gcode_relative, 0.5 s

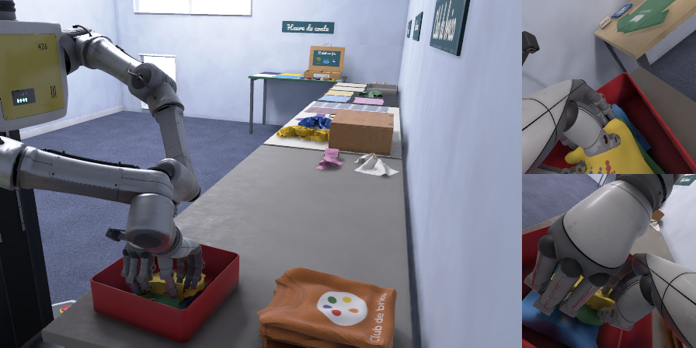R 695 -239 56, 0 1 -100, 3 100 1, 23, tips 15 31 134, 25 70 136, 7 70 136, -12 67 131. L 611 -246 56, 0 -1 -100, 3 100 -1, 24, tips 15 -30 134, 25 -71 136, 6 -70 135, -11 -67 131. Base. Camera 1094 -924 586, -29 90 -33, 95 32 3

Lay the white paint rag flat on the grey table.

T1 G91 G1 X-0.1 Y-3.1 Z-1.1 A0.0 B0.0 C0.0 S25.9
T1 M100 (thumb) 0.0 2.1 -0.2
T1 M100 (index) -0.3 -1.2 -0.6
T1 M100 (ring) 0.0 2.5 0.1
T2 G91 G1 X-0.3 Y-2.5 Z-1.0 A0.0 B0.0 C0.0 S26.7
T2 M100 (thumb) -0.3 -1.5 -0.4
T2 M100 (index) 0.2 1.1 0.0
T2 M100 (middle) 0.2 1.1 0.2
T2 M100 (ring) -0.5 -2.1 0.0
